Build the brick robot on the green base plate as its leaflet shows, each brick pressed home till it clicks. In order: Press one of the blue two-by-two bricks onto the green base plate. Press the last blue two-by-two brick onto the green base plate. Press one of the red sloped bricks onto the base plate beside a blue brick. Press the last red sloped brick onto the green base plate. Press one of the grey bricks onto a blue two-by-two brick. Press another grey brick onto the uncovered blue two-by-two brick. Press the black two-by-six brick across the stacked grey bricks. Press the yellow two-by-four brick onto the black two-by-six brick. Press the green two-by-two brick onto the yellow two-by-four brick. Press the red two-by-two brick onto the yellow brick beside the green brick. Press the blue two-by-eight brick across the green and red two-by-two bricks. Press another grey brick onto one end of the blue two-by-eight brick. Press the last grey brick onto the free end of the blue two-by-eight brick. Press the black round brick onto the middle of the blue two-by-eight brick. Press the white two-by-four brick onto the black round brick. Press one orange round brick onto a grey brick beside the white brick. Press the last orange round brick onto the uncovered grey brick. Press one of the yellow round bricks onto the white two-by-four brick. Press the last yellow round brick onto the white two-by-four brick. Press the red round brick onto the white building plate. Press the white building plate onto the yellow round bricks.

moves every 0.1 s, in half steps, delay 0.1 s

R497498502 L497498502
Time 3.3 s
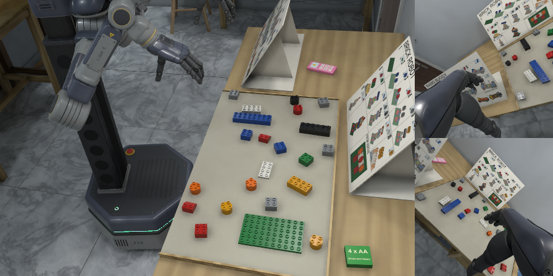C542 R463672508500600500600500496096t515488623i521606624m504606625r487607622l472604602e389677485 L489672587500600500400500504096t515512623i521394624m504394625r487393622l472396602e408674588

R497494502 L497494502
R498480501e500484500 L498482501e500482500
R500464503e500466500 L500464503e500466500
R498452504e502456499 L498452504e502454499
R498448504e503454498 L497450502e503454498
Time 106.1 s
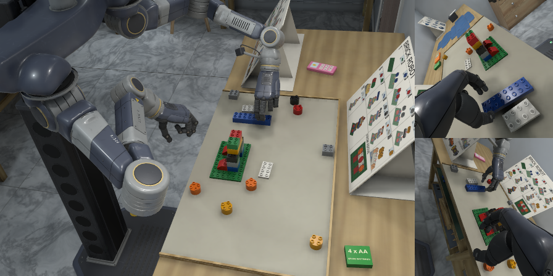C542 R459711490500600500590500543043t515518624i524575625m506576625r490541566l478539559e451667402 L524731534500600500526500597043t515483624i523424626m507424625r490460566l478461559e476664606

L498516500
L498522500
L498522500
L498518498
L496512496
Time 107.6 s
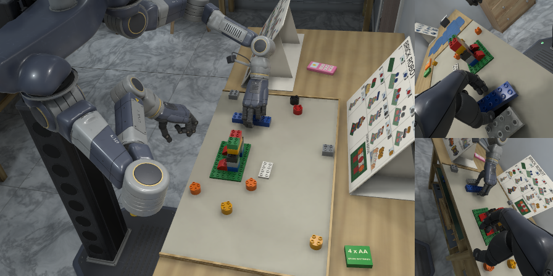C542 R459710490500600500590500543043t515518624i524575625m506576625r490541566l478539559e451668402 L514737535500600500533500594044t515483625i523424626m507424625r490460566l478461559e472668609

hold
L500498502t500494500i501505500m500505500
L500498506500498500500
L498498506i500506500m500505500
L498500504500496500500t500495500i500506500m500505500
L498502504t500495500i500506500m500505500
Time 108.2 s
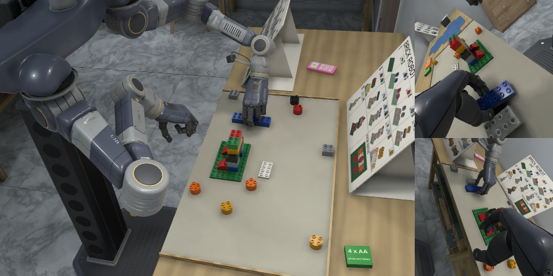C542 R459711490500600500590500543043t515518624i524575625m506576625r490541566l478539559e451668402 L514737536500600500532500595033t515477625i524430626m507429625r490460566l478461559e471668609

L498502504i500506500m500505500
Lt501494499i499504499m500502499
L498496502t502481495i498510497m499508497r500499498l501500498
L498478502t503469488i498516494m499514494r500500497
L498454496500494500500t504465486i498518494m499516494l501500497e501474508
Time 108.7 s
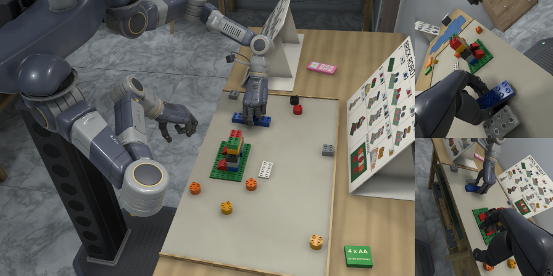C542 R459711490500600500590500543043t515518624i524575625m506576625r490541566l478539559e451668401 L514737536500600500530500595027t515474625i523433626m506432625r490460565l479461558e470667610

L493436478500478500500t504465486i498520493m499517493r500500497e497460514
L485426457500460500500t504466486r500500497l500500498
L478432441500442500500l500500498
L476442433500434500500r500500497l500500498e504420508
L476456437500440500500e521402489
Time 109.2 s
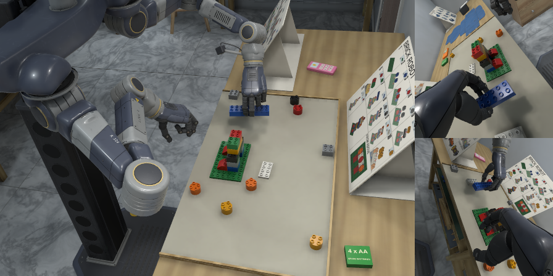C542 R459711490500600500590500543043t515518624i524575625m506576625r490541566l478539559e451667402 L511720527500600500496500600025t515473624i524433625m506433625r490460561l479461555e469652614

L481464447500448500500r500499497l500499498
L483468453500452500500
L481472455498456500500e526444468
L479476455498456500500r500499498l500499498e527496476
L481478455498456500500e532540474
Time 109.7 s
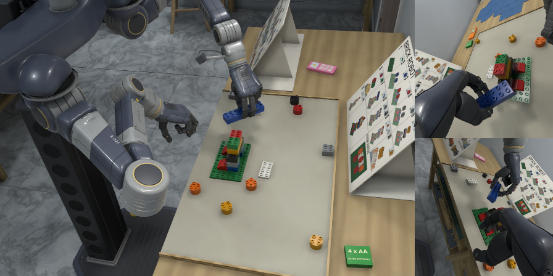C542 R459710490500600500590500543043t515518624i524575625m506576625r490541566l478539559e451667402 L506711513500600501451499587025t515473624i524433625m506433625r490459558l479460553e476635607

L485482451500450500500e546574461
Re498500498 L482484439500438500500r499498499e566580428
L478488431500430498500
L478492433500434498500
L481500445500444498500
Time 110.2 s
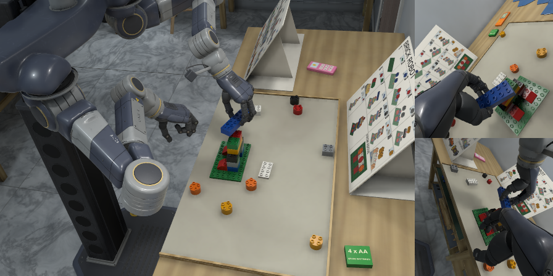C542 R459711490500600500590500543043t515518624i524575625m506576625r490541566l478539559e451668402 L501707497500600500413500549025t515473624i524433625m506433625r490457556l478459551e493650585

L486512465502462500500
L491520483502480500500e515508447
L496512494500492500500
L498502500500498500500
hold
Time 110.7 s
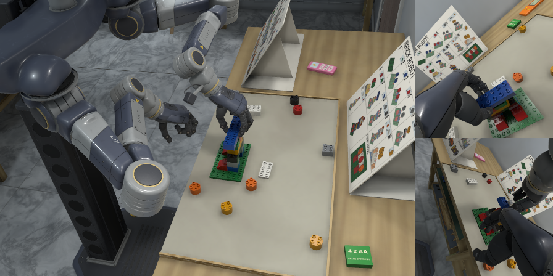C542 R459711490500600500590500543043t515518624i524575625m506576625r490541566l478539559e451668402 L499709490500600500403500526025t515473624i524433625m506433625r490457556l478459551e497652572

hold
L498502500500498500500
L498506500
L498506500
L498506500
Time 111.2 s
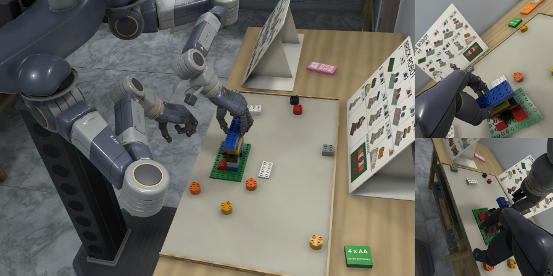C542 R459711490500600500590500543043t515518624i524575625m506576625r490541566l478539559e451668402 L499711490500600500403500525025t515473624i524433625m506433625r490457556l478459551e497653571

L498506500
L498506502
L498510502
L498516502
L498520502
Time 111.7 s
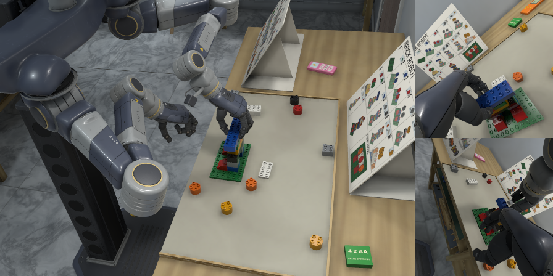C542 R459710490500600500590500543043t515518624i524575625m506576625r490541566l478539559e451668401 L499711490501600500403501525025t515474624i524434625m506433624r490457556l478459551e497654572

L496524502
L496528502
L498528502
L496526502
hold
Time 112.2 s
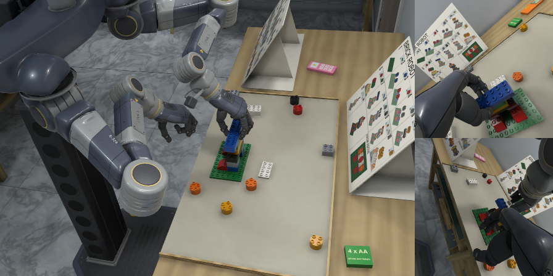C542 R459711490500600500590500543043t515518624i524575625m506576625r490541566l478539559e451668401 L499713490501600499403501525025t514474624i524434625m506434624r490457556l478459551e497655572

hold
L496520502t502481495i498509498m500508498
L496516502t500499500i500500501m500500501
L496514502t500501500i500498500m500499500
L496506502t500503500i500498500m500498500
L496494502t500503499i500497499m500497499
L496486502t500508500i500492500m500492500r500501502l500501501e500490500
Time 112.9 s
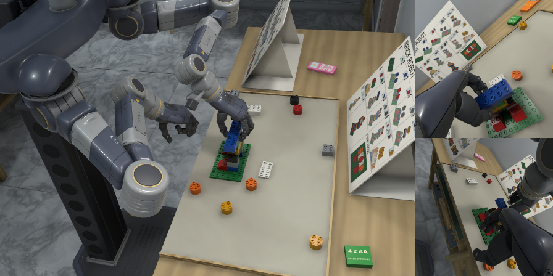C542 R459711490500600500590500543043t515518624i524575625m506576625r490541566l478539559e451668401 L499714490500600500403500525031t514477624i524432625m506431624r490457556l478459551e497655571

L496472500t501506500m500491501r501503503l501503503e502480500
L504458500t501503500i500495500m500495501r500501505l501502505e502472506
L536460502t501500500r500501504
L570472504r499499505
L595498506r500501505l500500502e492500529
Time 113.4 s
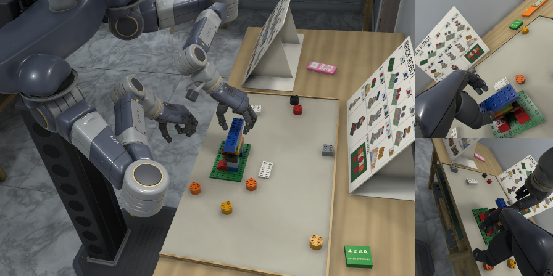C542 R459710490500600500590500543043t515518624i524575625m506576625r490541566l478539559e451668402 L505706490500600500403500525044t515483624i524424625m506424625r490459561l479461556e497650574

L609522507e493510520
L613536507r500501503l500500502e497516508
L613540505e500522496
L613538505l501500502e501522490
L613540507e505522478
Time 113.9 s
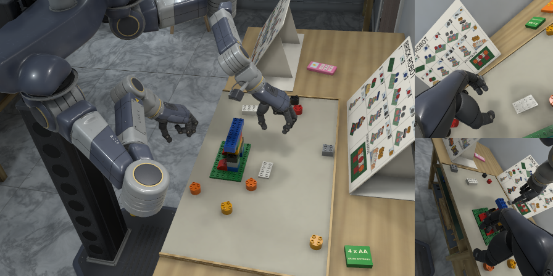C542 R459710490500600500590500543043t515518624i524575625m506576625r490541566l478539559e451667402 L535713492499600501403499525043t515483624i524424625m506424625r490460566l478461558e496654576

L613540505e506522470
L611540505e507522459
L596542504
L578544503
L548542503
